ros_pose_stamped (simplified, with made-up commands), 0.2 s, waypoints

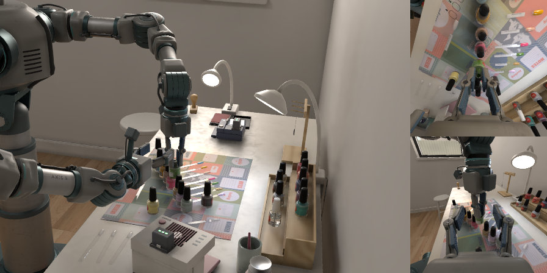R 456 -170 172, 39 92 -2, 92 -39 1, 60. L 492 -88 107, 0 -1 -100, 91 41 0, 13. Base. Camera 601 -1226 684, -2 92 -40, 100 4 4
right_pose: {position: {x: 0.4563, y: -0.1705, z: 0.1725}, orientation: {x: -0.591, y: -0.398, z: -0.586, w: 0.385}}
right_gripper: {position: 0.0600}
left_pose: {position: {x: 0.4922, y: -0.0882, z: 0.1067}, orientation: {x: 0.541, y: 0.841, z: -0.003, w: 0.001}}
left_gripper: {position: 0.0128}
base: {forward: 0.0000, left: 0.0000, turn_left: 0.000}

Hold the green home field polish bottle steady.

right_pose: {position: {x: 0.4643, y: -0.1519, z: 0.1734}, orientation: {x: -0.591, y: -0.398, z: -0.586, w: 0.385}}
left_pose: {position: {x: 0.4923, y: -0.0872, z: 0.1588}, orientation: {x: 0.541, y: 0.841, z: -0.003, w: -0.001}}
left_gripper: {position: 0.0000}
base: {forward: 0.0000, left: -0.0001, turn_left: 0.000}
